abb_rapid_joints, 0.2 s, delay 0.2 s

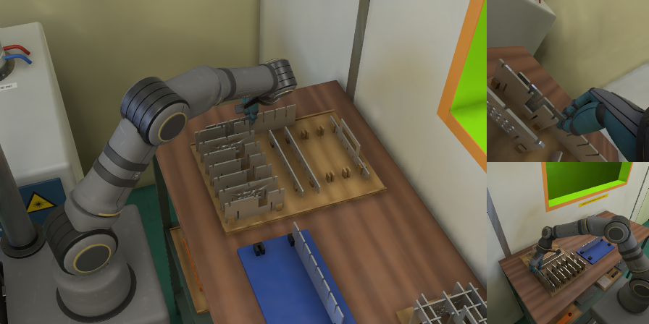R joints -13 33 13 84 34 54 -86, 470 287 63, 0 0 -100, -2 100 0, 0, tips 13 34 105, 18 45 106, 4 46 105. Torso joints 492. Base. Camera 116 -702 1015, 22 65 -72, 95 -32 0
MoveAbsJ [-13.2,32.9,13.4,83.6,33.7,54.0,-85.5], vmax, fine, tool0;
g_MoveTo 0.0;
Set_thumb [12.5,33.8,104.7];
Set_index [17.9,45.0,105.7];
Set_middle [3.6,45.8,105.3];
Set_torso [491.7];
Set_base [0.0,0.0,0.0];

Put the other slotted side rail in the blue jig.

MoveAbsJ [-13.5,31.0,13.2,81.5,32.8,57.2,-82.8], vmax, fine, tool0;
Set_thumb [13.5,45.8,100.6];
Set_index [17.3,37.8,102.9];
Set_middle [3.6,41.8,103.3];
Set_base [0.1,0.0,0.0];
